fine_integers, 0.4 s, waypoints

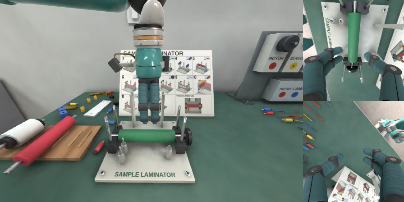R 384 -380 232, 2 1 -100, -71 70 0, 45, tips 0 -32 146, 12 30 146, -12 30 146. L 432 3 126, 1 -2 -100, 100 -2 1, 48, tips 0 33 146, 12 -32 146, -12 -32 147. Base. Head 0 26. Camera 200 0 267, 90 0 -44, 0 -100 0
38354,-38024,23249,-12004,28826,97,4453,0,-3176,14555,1152,2987,14646,-1151,2987,14646,43219,294,12632,22303,21842,-103,4838,0,3307,14567,1151,-3247,14636,-1151,-3235,14650,0,0,0,-5,4509

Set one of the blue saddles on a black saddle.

38353,-38018,23252,-12006,28825,96,4543,0,-3207,14527,1151,3024,14652,-1152,3024,14652,43920,2108,19084,21897,22337,-91,5893,0,4206,14567,1151,-4147,14636,-1152,-4136,14650,1,-1,0,-19,4509
